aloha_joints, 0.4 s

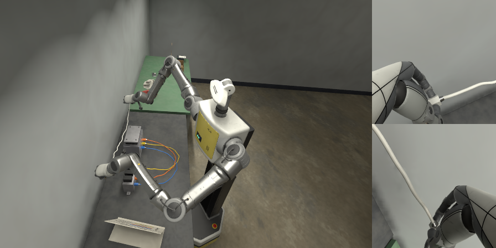R joints 28 111 -78 117 14 -57 75, 406 -751 1141, -24 -68 -70, 94 -33 0, 3, tips 18 38 122, 19 66 122, 7 49 67, -11 47 60. L joints 59 21 -54 94 41 -70 56, 692 -91 1141, -9 -24 -97, -93 38 -1, 3, tips 18 -38 122, 19 -65 122, 7 -49 68, -11 -47 60. Torso joints 916. Base. Camera 642 624 2108, -39 -65 -65, -90 43 10
[1.037, 0.373, -0.934, 1.636, 0.723, -1.226, 0.976, 0.03, 0.018, -0.038, 0.122, 0.019, -0.065, 0.122, 0.007, -0.049, 0.068, -0.011, -0.047, 0.060, 0.493, 1.941, -1.362, 2.039, 0.237, -1.001, 1.310, 0.03, 0.018, 0.038, 0.122, 0.019, 0.066, 0.122, 0.007, 0.049, 0.067, -0.011, 0.047, 0.060, 0.916, 0.000, 0.000, 0.000]

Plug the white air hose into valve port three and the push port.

[0.942, 0.485, -0.918, 2.004, 0.675, -1.413, 1.136, 0.00, 0.022, -0.071, 0.103, 0.025, -0.036, 0.104, 0.007, -0.049, 0.068, -0.011, -0.047, 0.060, 0.412, 2.152, -1.474, 2.277, 0.051, -1.004, 1.530, 0.00, 0.023, 0.072, 0.102, 0.025, 0.037, 0.104, 0.007, 0.049, 0.067, -0.011, 0.047, 0.059, 0.915, 0.000, 0.000, 0.000]
